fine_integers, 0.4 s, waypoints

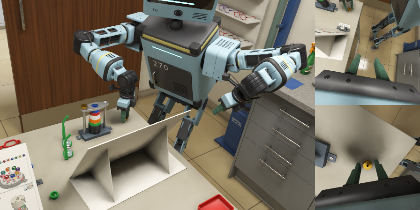R 415 -35 17, -2 -1 -100, -95 -30 2, 39. L 370 388 234, -19 -50 -84, -93 36 0, 40. Base. Camera 1400 677 888, -74 -41 -54, -55 83 12
41543,-3535,1735,25228,-18465,-118,3930,37010,38828,23447,14975,-21744,4329,3991,0,0,0

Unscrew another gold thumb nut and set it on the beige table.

41536,-3539,2332,23622,-20487,-139,4015,37014,38815,23431,14921,-21792,4264,3991,-37,3,-5
